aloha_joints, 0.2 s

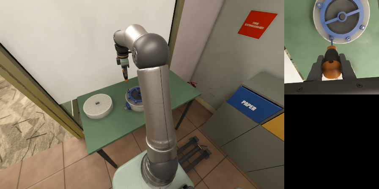R joints 16 25 9 82 -4 73 98, 580 -96 298, 0 0 -100, -97 26 0, 31. Torso joints 512. Base. Camera 1 110 724, 59 -34 -73, -50 -86 0
[0.283, 0.436, 0.153, 1.438, -0.072, 1.273, 1.712, 0.28, 0.512, 0.000, 0.000, 0.000]

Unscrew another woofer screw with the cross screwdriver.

[0.347, 0.437, 0.241, 1.449, -0.109, 1.267, 1.213, 0.19, 0.512, 0.000, 0.000, 0.000]
